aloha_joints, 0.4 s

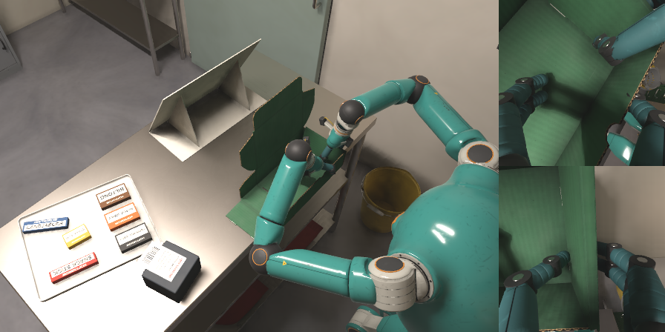R joints 105 57 -57 115 84 -100 170, 486 -109 27, 17 -1 -99, -1 -100 1, 26, tips 0 -23 144, 12 20 146, -12 19 146. L joints 87 41 -34 109 84 -94 112, 472 -9 37, 0 -49 -87, -81 -51 29, 91, tips 0 56 145, 12 -51 147, -12 -53 144. Torso joints 362. Base. Camera 63 755 1158, 41 -45 -79, -74 -67 0
[1.527, 0.716, -0.586, 1.901, 1.465, -1.635, 1.960, 0.72, 0.000, 0.056, 0.145, 0.012, -0.051, 0.147, -0.012, -0.053, 0.144, 1.825, 0.998, -0.996, 2.012, 1.465, -1.748, 2.972, 0.20, 0.000, -0.023, 0.144, 0.012, 0.020, 0.146, -0.012, 0.019, 0.146, 0.362, 0.000, 0.000, 0.000]

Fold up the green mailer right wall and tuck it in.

[1.501, 0.709, -0.585, 1.878, 1.480, -1.623, 1.964, 0.69, 0.000, 0.053, 0.145, 0.012, -0.051, 0.147, -0.012, -0.051, 0.147, 1.819, 1.002, -0.994, 2.013, 1.461, -1.744, 2.964, 0.17, 0.000, -0.018, 0.143, 0.012, 0.016, 0.145, -0.012, 0.015, 0.145, 0.362, 0.000, 0.000, 0.000]
